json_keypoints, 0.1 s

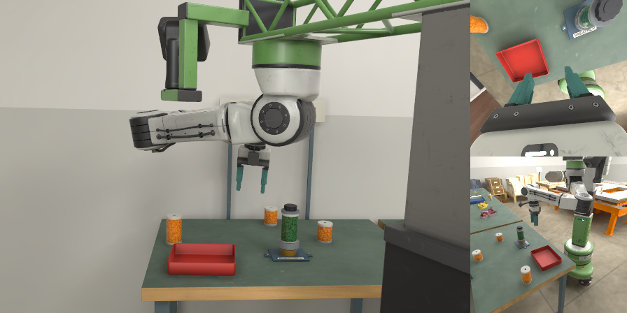R 679 -144 1098, 8 3 -100, -57 -82 -7, 62. Base. Camera -386 524 1376, 86 -49 -15, -49 -87 3
{"arm": {"points": [669.9, -147.4, 1217.4, 702.6, -110.6, 1100.5, 655.8, -177.7, 1095.0]}, "base": [0.0, 0.0, 0.000]}

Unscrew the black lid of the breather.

{"arm": {"points": [674.5, -211.1, 1216.4, 707.9, -178.6, 1098.4, 653.7, -239.9, 1094.7]}, "base": [0.2, 0.0, 0.000]}
